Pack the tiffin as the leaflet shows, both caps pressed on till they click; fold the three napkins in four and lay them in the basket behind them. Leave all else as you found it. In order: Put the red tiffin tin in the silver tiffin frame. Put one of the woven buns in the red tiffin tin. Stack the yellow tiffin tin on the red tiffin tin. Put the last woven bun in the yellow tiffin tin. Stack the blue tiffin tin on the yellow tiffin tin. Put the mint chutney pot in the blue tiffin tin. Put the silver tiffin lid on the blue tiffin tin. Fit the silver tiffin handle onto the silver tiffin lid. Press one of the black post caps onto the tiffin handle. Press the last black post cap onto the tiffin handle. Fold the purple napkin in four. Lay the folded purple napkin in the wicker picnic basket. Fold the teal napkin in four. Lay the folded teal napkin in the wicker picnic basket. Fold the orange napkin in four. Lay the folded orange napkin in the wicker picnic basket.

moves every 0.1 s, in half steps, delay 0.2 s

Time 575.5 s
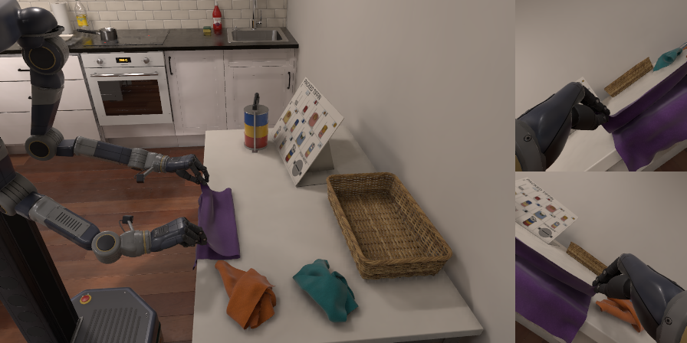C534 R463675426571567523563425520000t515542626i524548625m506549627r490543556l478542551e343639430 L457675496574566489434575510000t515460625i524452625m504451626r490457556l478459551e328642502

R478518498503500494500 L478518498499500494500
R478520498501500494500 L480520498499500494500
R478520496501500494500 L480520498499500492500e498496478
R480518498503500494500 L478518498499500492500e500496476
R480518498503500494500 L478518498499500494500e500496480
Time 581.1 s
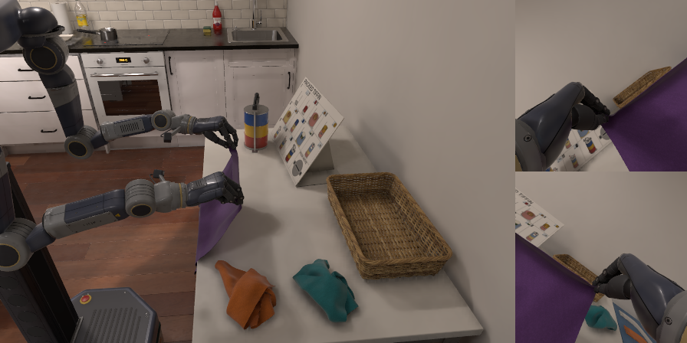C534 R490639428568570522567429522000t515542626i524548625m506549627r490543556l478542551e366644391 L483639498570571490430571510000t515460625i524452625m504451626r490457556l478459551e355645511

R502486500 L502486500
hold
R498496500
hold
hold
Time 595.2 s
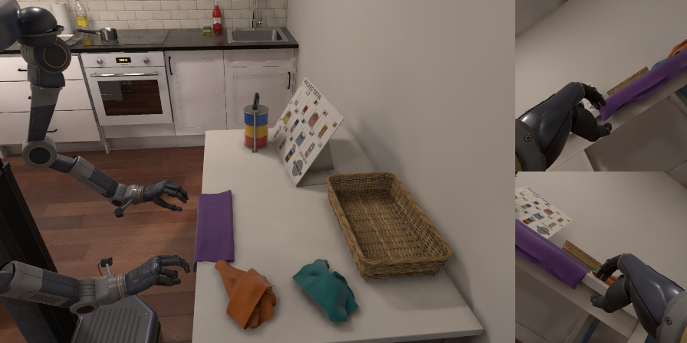C534 R451692410580555525552416517035t514522624i524572626m506572625r490541566l479539559e362629356 L435697493587547487453588507036t515478624i524428625m507427625r490460566l478461559e332640487

R498496500e477520490 L498498500e485518485
Re473524490 Le483522484
Re473526492 Le481524484
R498498502e477524492 L498500502e485522487
Re482520494 Le489518491
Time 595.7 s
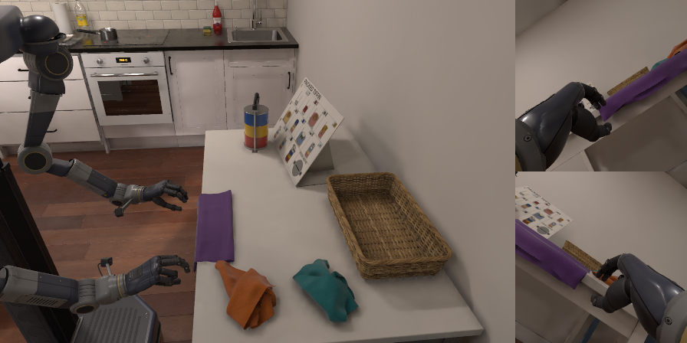C534 R451692410580555525552416517035t514522624i524572626m506572625r490541566l479539559e357633354 L435697493587547487453588507036t515478624i524428625m507427625r490460566l478461559e329644484

R498500502e490514497 Le492514495
Re496508498
R498500500
hold
hold
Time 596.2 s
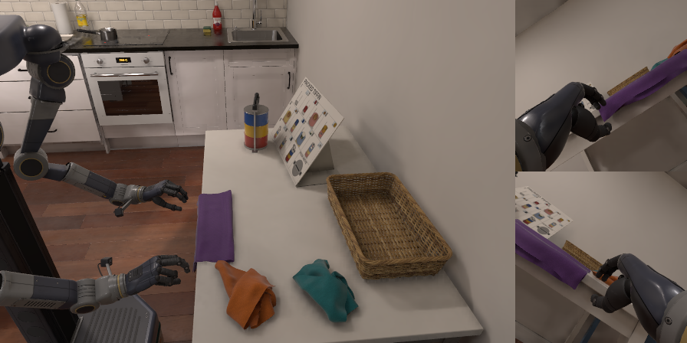C534 R451692410580555525552416517035t514522624i524572626m506572625r490541566l479539559e353637352 L435697493587547487453588507036t515478624i524428625m507427625r490460566l478461559e326648482

hold
R500492502t501499500i500501500m500501500 L500500498t500501500
R502482502500500502500t501497500i500503500m500503500 L500500496t500502500i500498500m500498500
R504466500499500506500e502478478 L499500492498502498500
R506454503497500510500t500496500i500503500m500503500e507468468 L499498488t500503500i500497500m500497500
R510444505497500512500t500497500i500503500m500503500e509462465 L501498486500502498500
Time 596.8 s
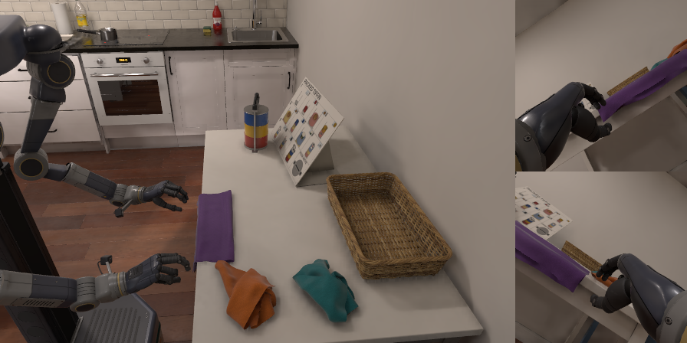C534 R451689410579556525553417517039t515520624i524574626m506574625r490541566l479539559e353636352 L435697492587547487454588507038t515480624i524427625m507426625r490460566l478461559e326648482

R515440509497500514500t500496500i500503500m500503500e513462467 L501498484500502498500t500504500i500497500m500497500
R523444518492498519500m500503500e514472475 L502498482498504496500
R528456525490494525500t500497500i500503500m500503500e513486489 L502498482t500503500i500497500m500497500
R529466531490492523500e516500499 L501498486498502498500
R527472531490492519500e543492494 L499498486500502498500
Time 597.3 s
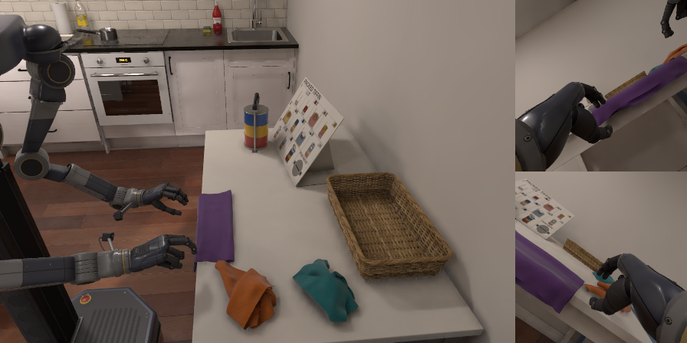C534 R456675413569568523565427522048t515515624i524578626m506579625r490541566l479539559e355627343 L436697488588545484456590507046t515484624i524423625m507423625r490460566l478461559e326648482

R527478531492492519500t500498500i500502500m500501500e586462477 L499498488500502498500t500502500i500498500m500498500
R533478533490492525500m500501500e637418470 L501498486500504498500
R539476538488492527500t500498500i500502500m500502500e664390486 L501498484498504498500t500503500i500497500m500497500e508500497
R542476542487492529500 L501500484498502496500t500503500
R540476544487492529500t500498500m500502500 L501500484498502496500t500504500i500497500m500497500
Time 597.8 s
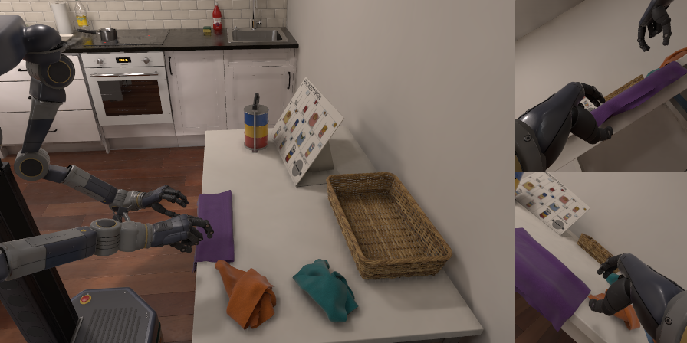C534 R464669421550584521577445534053t515513624i524581626m506581625r490541566l479539559e375618339 L437696483588543482458590509052t515486624i524420625m507420625r490460566l478461559e327649482

R530480545486488523500i500501500 L501498484500504498500
R522488542486482517500 L500496482500504498500t500503500i500497500m500497500e507500493
R517496536487476511500 L500496482
R513500533488472505500i500501500 L500498482498502498500t500503500i499497500m500497500
R509502535488470503500 L502498482498504496500
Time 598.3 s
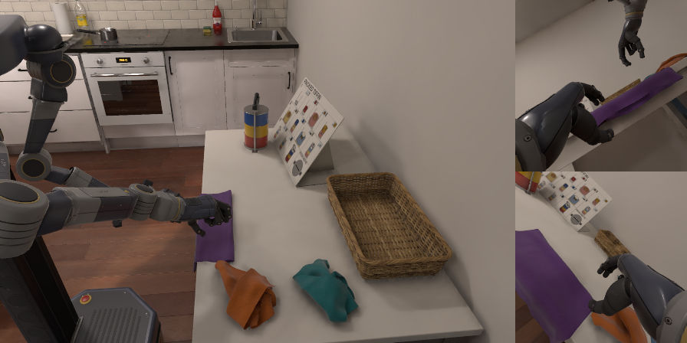C534 R473665432529595515580468550057t515511624i524583626m506583625r490541566l479539559e410587348 L438696478589541480460591509060t515491624i524416625m507416625r490460566l478461559e328648481

R507506535488470505500 L504498482t500503500i500497500m499497500e512502497
R509506537488470505500 L503498484500504498500t500503500e511500493
R509506537488468503500t500499500m500501500 L504498482498504498500t500503500i500497500m500497500
R507504537486470503500 L506500480498504496500
R507504535486470503500 L508498479498504496500t500503500i500497500m500497500
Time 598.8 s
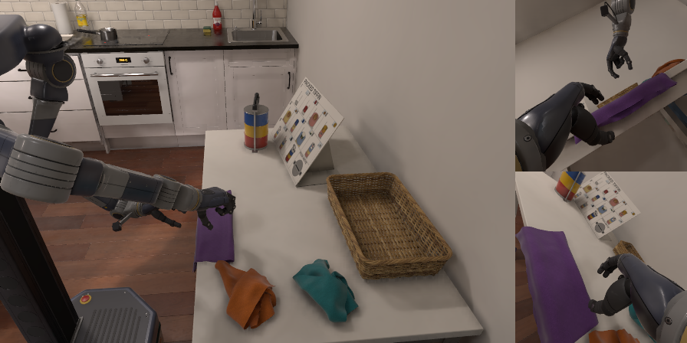C534 R476667441521597511564478574057t515511624i524583626m506583625r490541566l479539559e421574361 L439695473589538477463592509068t515495624i524412625m506412625r490460566l478461559e330648480

R507506535488470503500 L514498477498506496500e518506504
R505510535488470503500 L520498474500508496500t500503500i500498500m500498500e526506502
R505512533488468503500 L524498474500510496500e530508507
R503514530490468501500 L524500476498510498500i500499500m500499500e532508507
R500518528492468499500 L526500478e534506499
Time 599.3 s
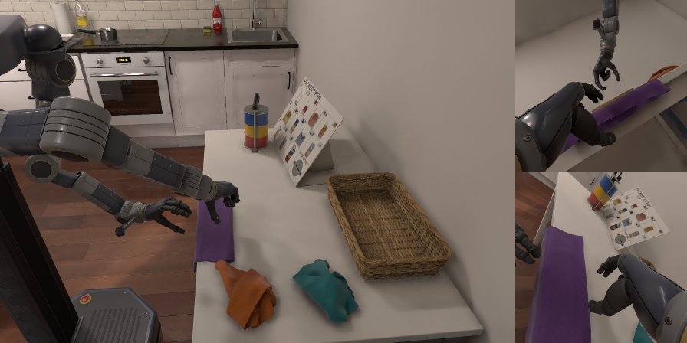C534 R478669451516599504540490591058t515510624i524583626m506584625r490541566l479539559e428567378 L443695466589535471467594511075t515498624i524409625m506408625r490460566l478461559e335650480

R496520526494468497500 L530498483500502498500e532504497
R496522524494468497500e509540517 L531498485e534504501
R496522524494468497500e509548513 L533498487
R496522522496470498500e507546513 L529498489
R496520518496476498500e505538512 L525498492
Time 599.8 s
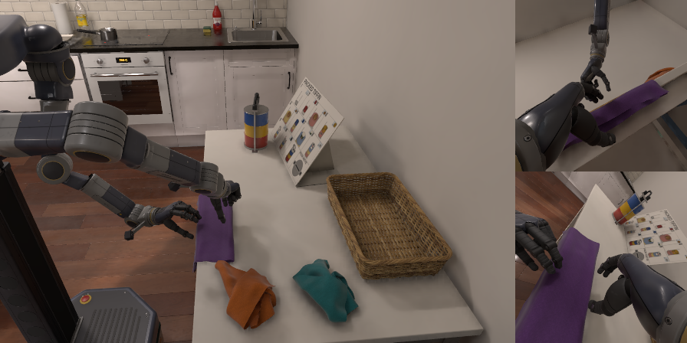C534 R478675458516599502510497599058t515510624i524583626m506584625r490541566l479539559e432572387 L452695460588534468468594511076t515499624i524408625m506408625r490460566l478461559e344651481

R497512514496484500500e503530508 L517498493
R497506510498490500500e503520506 L508498497
R498502504 L502498498
R496500500500498500500
hold
